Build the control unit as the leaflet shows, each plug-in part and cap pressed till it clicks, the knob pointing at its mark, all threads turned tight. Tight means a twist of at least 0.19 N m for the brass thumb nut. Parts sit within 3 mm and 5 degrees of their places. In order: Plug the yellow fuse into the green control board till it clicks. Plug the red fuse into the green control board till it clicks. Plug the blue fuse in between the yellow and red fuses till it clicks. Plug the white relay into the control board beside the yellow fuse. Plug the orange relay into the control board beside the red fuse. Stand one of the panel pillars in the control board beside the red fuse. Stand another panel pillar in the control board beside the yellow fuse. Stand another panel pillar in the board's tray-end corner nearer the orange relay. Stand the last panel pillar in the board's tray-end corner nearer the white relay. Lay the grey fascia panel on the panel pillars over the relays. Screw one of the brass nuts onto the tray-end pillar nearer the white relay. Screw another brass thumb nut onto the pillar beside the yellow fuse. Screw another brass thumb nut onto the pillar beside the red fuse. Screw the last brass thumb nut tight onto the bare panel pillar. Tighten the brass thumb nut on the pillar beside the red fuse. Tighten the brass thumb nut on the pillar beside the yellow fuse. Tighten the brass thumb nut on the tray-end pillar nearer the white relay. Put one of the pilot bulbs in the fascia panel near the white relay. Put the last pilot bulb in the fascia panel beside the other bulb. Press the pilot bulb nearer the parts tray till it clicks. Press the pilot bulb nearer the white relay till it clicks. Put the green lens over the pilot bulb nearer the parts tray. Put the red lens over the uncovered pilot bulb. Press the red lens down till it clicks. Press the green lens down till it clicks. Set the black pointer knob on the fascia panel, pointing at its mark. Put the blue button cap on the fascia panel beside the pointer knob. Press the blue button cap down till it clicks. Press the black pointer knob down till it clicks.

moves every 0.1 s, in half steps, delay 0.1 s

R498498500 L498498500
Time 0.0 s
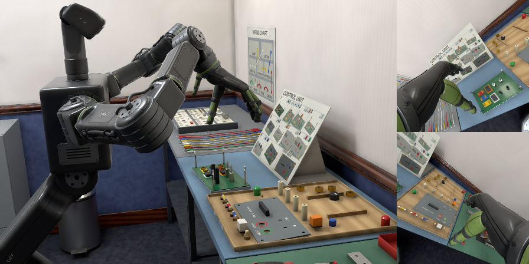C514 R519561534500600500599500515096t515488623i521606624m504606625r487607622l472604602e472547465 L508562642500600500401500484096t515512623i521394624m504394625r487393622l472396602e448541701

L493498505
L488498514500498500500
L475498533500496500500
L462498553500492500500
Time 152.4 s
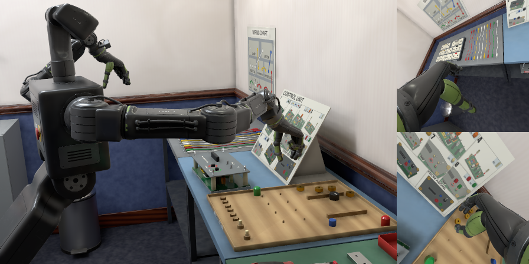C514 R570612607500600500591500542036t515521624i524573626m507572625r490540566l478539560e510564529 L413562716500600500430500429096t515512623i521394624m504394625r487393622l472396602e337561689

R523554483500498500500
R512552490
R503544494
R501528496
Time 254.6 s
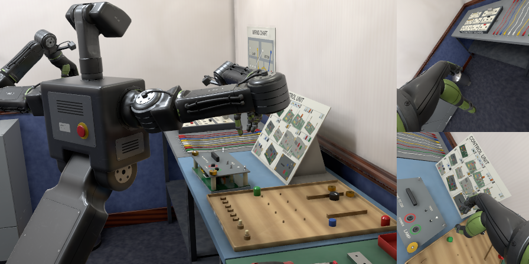C514 R537590614499600501567500574037t514521624i523573625m506573625r490540566l478539559e540547520 L367562712500600500469500405096t515512623i521394624m504394625r487393622l472396602e311560654

R601502461500476500500
R592500469500480500500
R574500479500486500500
R552500488500490500500
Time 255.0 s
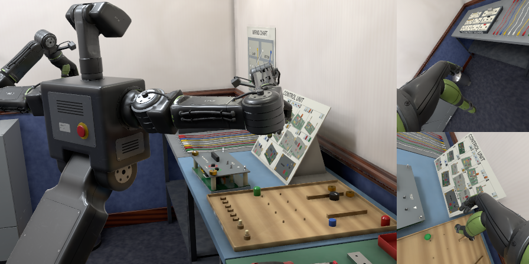C514 R558590605499600501553500585037t514521624i523573625m506573625r490540566l478539559e536554509 L367562712500600500469500405096t515512623i521394624m504394625r487393622l472396602e311560654

R537500494498492498500
R537500494498494498500
R546502493500494500500
R560510489500490500500
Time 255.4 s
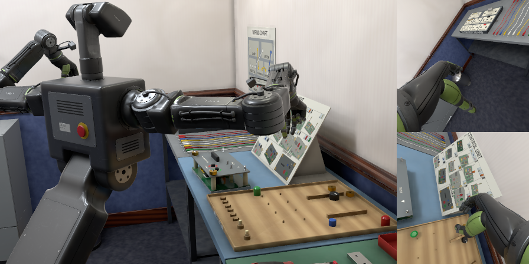C514 R568590603500600500548500588037t514521624i523573625m506573625r490540566l478539559e536554509 L367562712500600500469500405096t515512623i521394624m504394625r487393622l472396602e311560654

R575518485500488500500
R579528484500488500500
R575538485500488500500
R563548487500490500500e509494522
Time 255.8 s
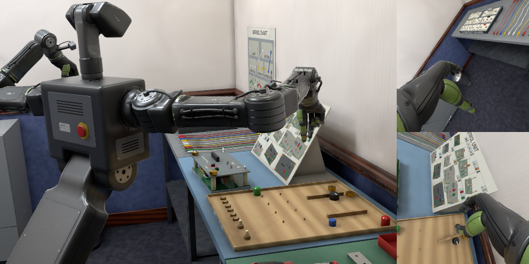C514 R583593600499600500541500591037t514521624i523573625m506573625r490540566l478539559e538554512 L367562712500600500469500405096t515512623i521394624m504394625r487393622l472396602e311560654

R550556491500492498500e509498520
R537558494500494498500e509502520
R525562494500496500500e507504517
R517558494
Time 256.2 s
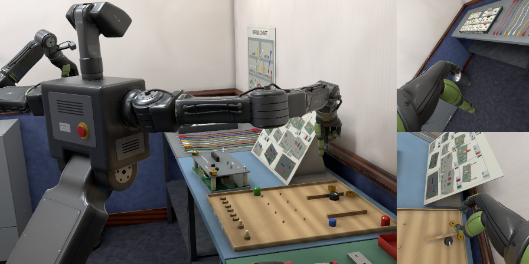C514 R595605598499600500535500594037t514521624i523573625m506573625r490540566l478539559e540553517 L367562712500600500469500405096t515512623i521394624m504394625r487393622l472396602e311560654

R513558496
R507556497500498500500
R502554500
R502548500
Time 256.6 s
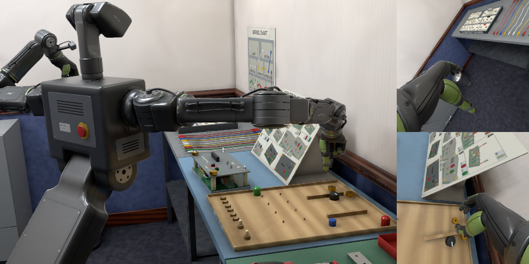C514 R598618597499600500534501594037t514521624i523573625m506573625r490540566l478539559e541555521 L367562712500600500469500405096t515512623i521394624m504394625r487393622l472396602e311561654

R500538500
R500522500
R500508500
R498500500
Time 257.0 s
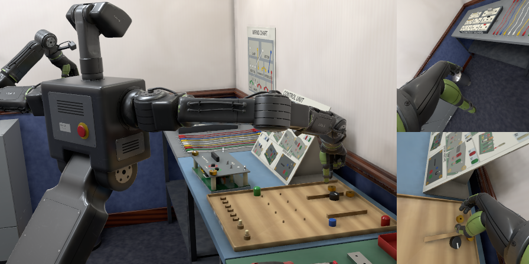C514 R598627597499600500534501594037t514521624i523573625m506573625r490540566l478539559e542557522 L367562712500600500469500405096t515512623i521394624m504394625r487393622l472396602e311561654

hold
hold
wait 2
R500500502
hold
